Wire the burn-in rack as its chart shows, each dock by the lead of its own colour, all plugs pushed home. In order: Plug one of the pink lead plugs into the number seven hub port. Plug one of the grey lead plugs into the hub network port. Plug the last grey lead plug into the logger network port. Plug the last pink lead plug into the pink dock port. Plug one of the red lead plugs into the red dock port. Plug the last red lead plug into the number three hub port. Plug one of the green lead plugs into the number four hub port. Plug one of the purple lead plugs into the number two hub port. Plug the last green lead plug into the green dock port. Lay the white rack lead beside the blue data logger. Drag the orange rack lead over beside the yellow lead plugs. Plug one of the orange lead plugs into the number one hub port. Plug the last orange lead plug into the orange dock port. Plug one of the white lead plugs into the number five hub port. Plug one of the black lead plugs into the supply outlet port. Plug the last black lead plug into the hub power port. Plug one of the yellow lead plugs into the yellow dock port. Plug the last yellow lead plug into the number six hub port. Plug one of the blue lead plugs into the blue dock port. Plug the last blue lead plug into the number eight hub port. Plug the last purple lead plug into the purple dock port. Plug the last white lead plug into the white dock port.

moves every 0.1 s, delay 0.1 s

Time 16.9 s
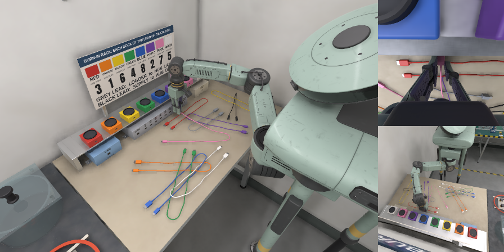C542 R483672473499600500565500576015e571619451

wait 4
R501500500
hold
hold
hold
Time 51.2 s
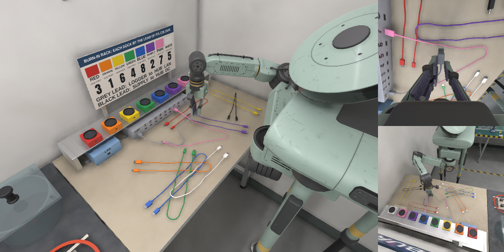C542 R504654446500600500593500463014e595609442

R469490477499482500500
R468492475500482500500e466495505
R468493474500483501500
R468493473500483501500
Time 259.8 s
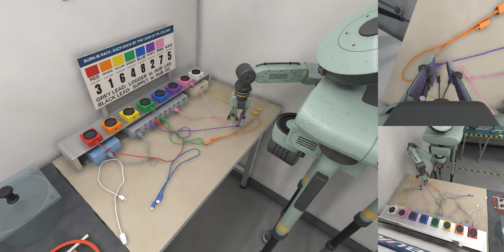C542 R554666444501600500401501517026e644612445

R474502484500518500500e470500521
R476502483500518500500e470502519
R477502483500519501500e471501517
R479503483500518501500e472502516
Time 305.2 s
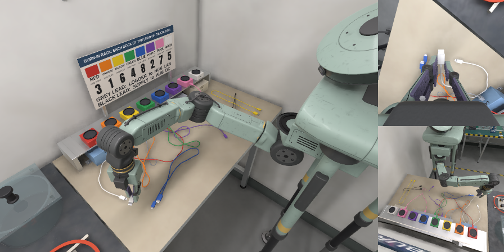C542 R451657343499600500402499518015e506620411

R508490522500519499500e510491518
R508490522500519500500
R510492522500519500500
R511495524500519499500
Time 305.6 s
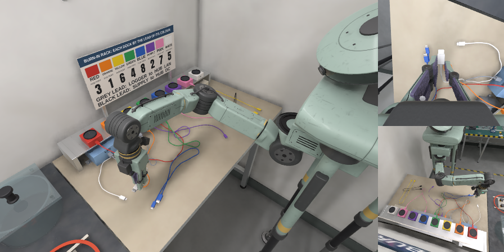C542 R455653352499600500411500545015e511617419

R511496525500518499500
R511497528500519499500e516494523
R512498529501519500500
R512501530500519500500
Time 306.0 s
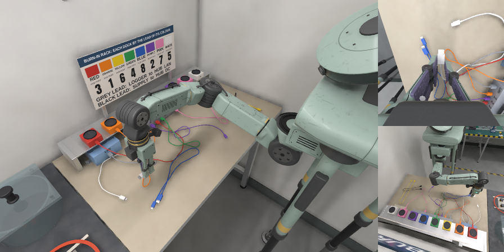C542 R460651363500600500426500567015e517616429

R512502531500518499500
R512502532500519499500e521498524
R512501531500519499500
R512500531500519500500
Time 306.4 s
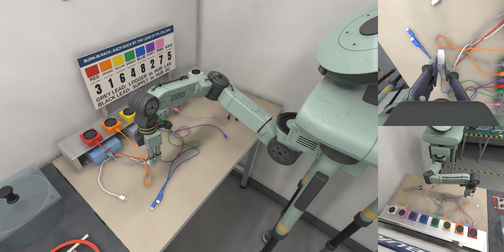C542 R464652374500600500445500583015e525615439

R510500530500517500500
R506500520500511500500
hold
R500500500501501499500
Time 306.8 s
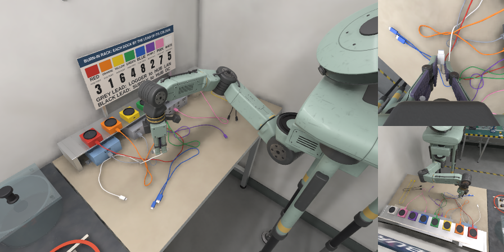C542 R469652387499600499469500595015e533615447

hold
hold
R506499513500507500500e512496508
R511498527500515500500
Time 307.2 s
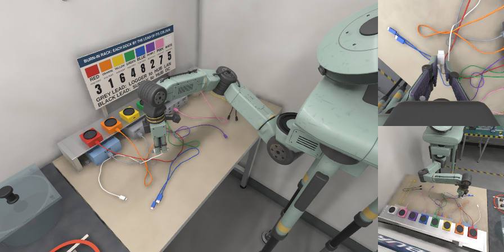C542 R469652387500600500470500595015e533614447

R513497533500519500500
R513498532500519500500
R513499531500519500500e527496515
R514500530500519500500
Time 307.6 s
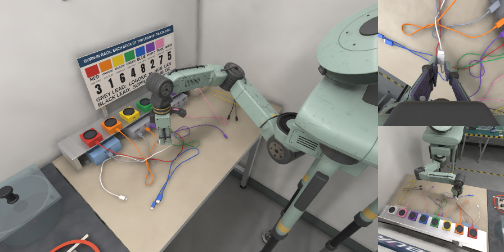C542 R474651400500600500494500600015e543613454

R514501531500519499500
R513502532500519499500
R513503534500519499500e527499512
R513505537500518500500
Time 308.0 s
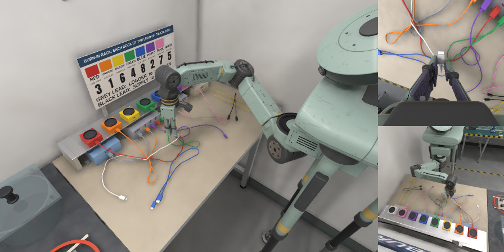C542 R480651411500600500518500598015e554613459

R511509538501517500500
R509514538501516500500
R507517538500515499500e522506509
R505518539500513500500
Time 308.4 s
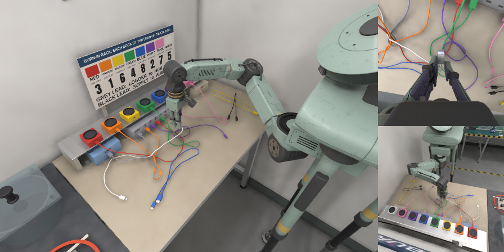C542 R485655428500600500545500589015e565615464

R502518538500512500500
R499519537501511500500
R493521534501509500500
R486522529501506500500e496510502
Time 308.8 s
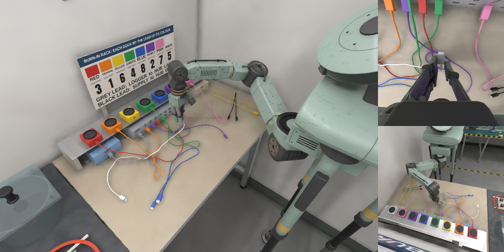C542 R486663444501600500561500579015e572619467

R479522525
R475519522
R477512518
R482505514
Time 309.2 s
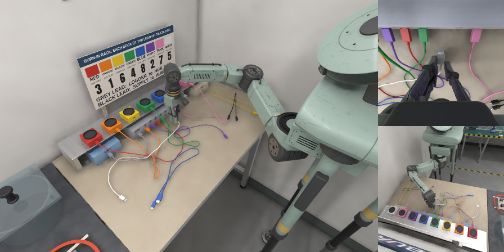C542 R479672455501600500565499576015e567624467

R490500508
R495499504500499501500
R497499502e499497499
R497500502
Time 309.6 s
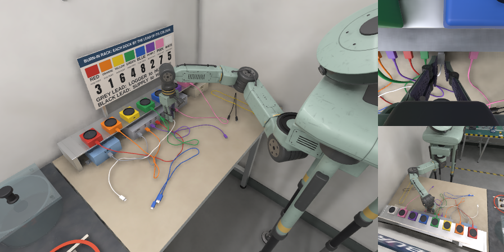C542 R474673460501600500565500576015e563625466

hold
hold
hold
hold
hold
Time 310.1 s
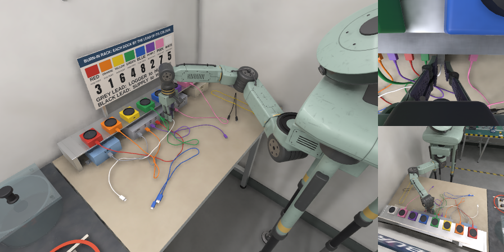C542 R473673460500600500564500577015e562624466

hold
hold
hold
R500499501
R500498501
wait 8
R500500501
hold
R499500501
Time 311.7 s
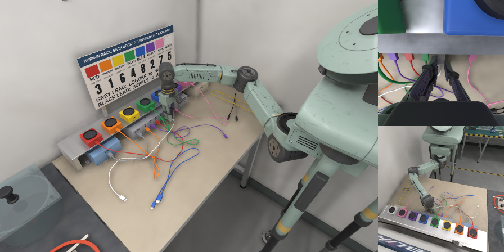C542 R473672460500600500564500577015e562624466

R499500501
R499500501
R499500501
R498500502
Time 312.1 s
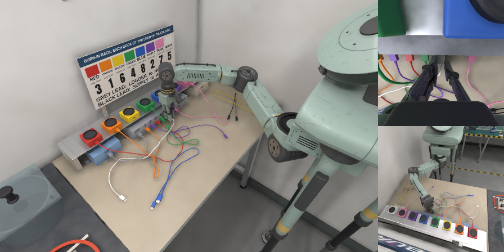C542 R473672461500600500564500577015e562624466

hold
hold
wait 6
R498500502
hold
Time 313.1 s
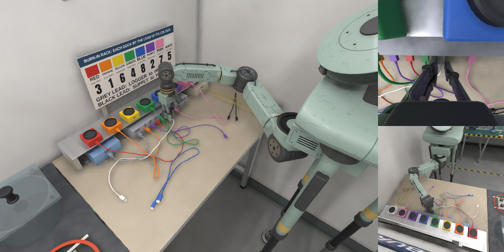C542 R473672461501600500564500577015e561624466

R498501502
R498501502
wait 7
R497500502
R496500503
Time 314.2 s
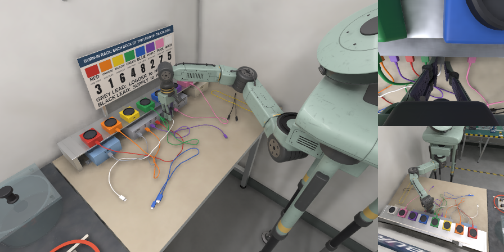C542 R472672461501600500564500577015e561625466

R495500504
R495500504
R495500504
R496500504
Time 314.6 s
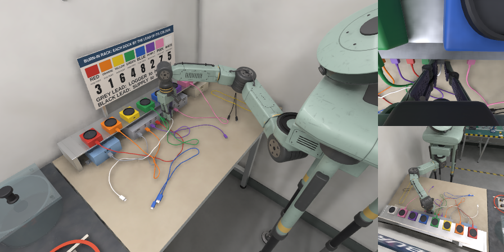C542 R471672462501600499564500577015e560625465

R495501504
R494501505
hold
hold
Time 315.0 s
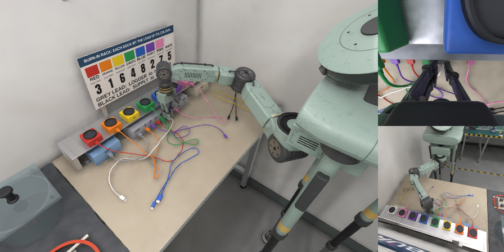C542 R471672462502600499564500577015e559625465

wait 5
R496501503
R498501502
R500501500
R501500499
